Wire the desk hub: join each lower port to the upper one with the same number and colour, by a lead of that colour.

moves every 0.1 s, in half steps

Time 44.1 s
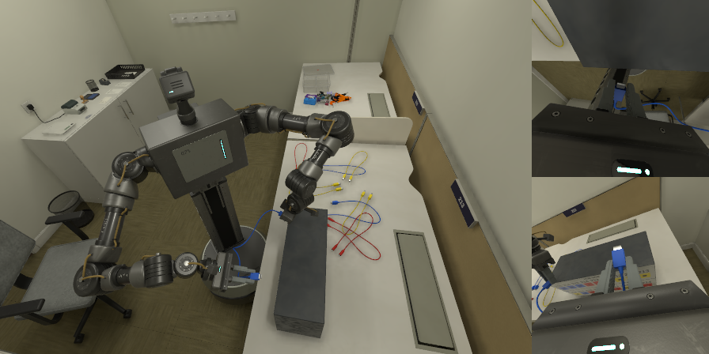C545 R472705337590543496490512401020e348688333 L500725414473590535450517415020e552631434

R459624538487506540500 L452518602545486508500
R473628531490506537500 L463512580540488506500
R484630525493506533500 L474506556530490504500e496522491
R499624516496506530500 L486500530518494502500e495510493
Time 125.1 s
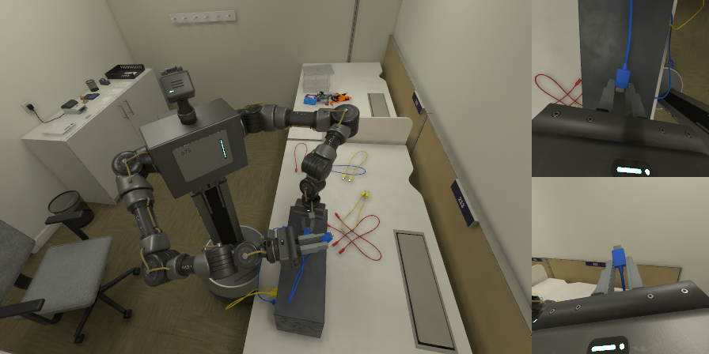C545 R528656340599489508506481402020e401686340 L523719392491597476405500533020e563637455

L486442526504496538500
L477472548506496557500
R503500503 L473492570505496564500
R491502502503496503500 L469508588503494564500
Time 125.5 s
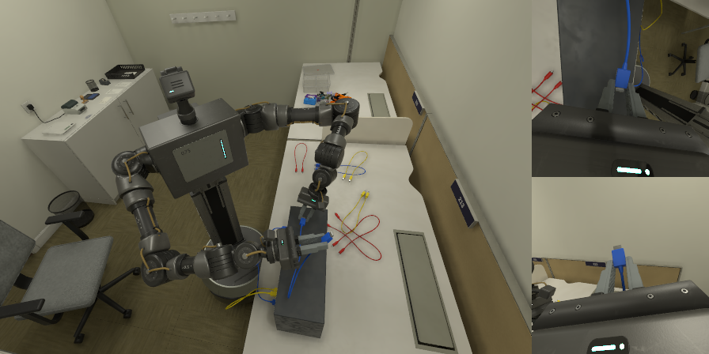C545 R529657340599489508506481402020e401686340 L519714401459589479411466529020e567639470

R466508497507492508500 L467518599499494561500
R434516494513488515500 L463524609498496557500
R407526495518482522500 L462528613499498551500
R393540502522478529500 L465530615499498545500
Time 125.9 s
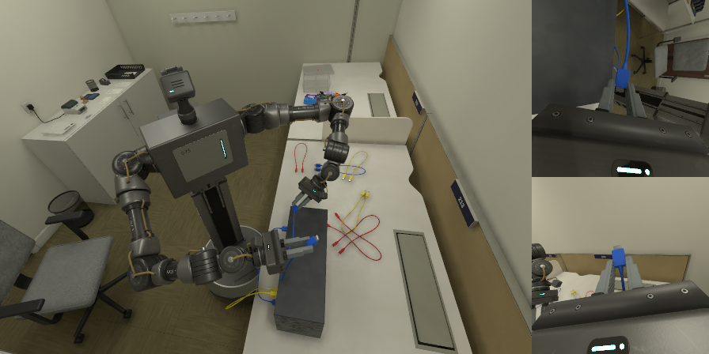C545 R516660340599499516516492402020e392685336 L512718422431569477428436527020e568649496

R387556513523476536500 L467534618500500541500
R394568529520480539500 L468534620499502535500
R399580542516484542500 L470536622500502531500
R409590554512490541500e436504493 L470536622499504526500
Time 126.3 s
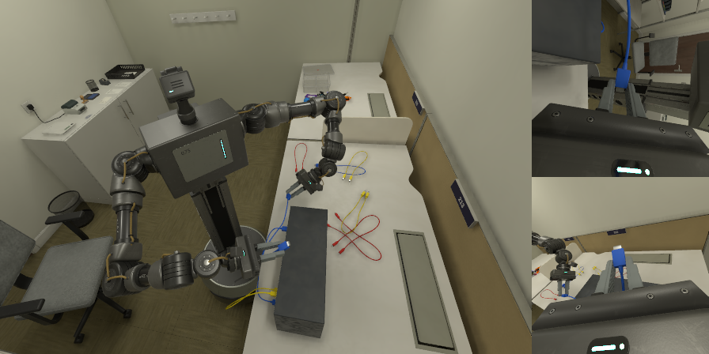C545 R495673345594520529527510404020e375683331 L506725445417551477444422528020e564653515

R415596562506496538500 L470536622499506522500
R427600566501502535500 L470536620499506516500
R436604568497506534500 L470536622499506514500
R444608570493510531500 L470538624499508512500
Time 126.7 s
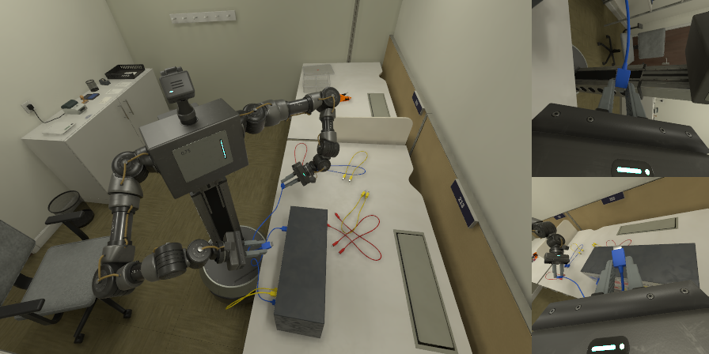C545 R483690356588539528523516404020e365686331 L501731466412542479454417531020e559653526

R453608570492514529500 L471536625500510508500
R459612567488518528500 L474536621501508506500
R466614564488520526500 L474534613501508504500
R475614560487524524500 L478530595502506502500
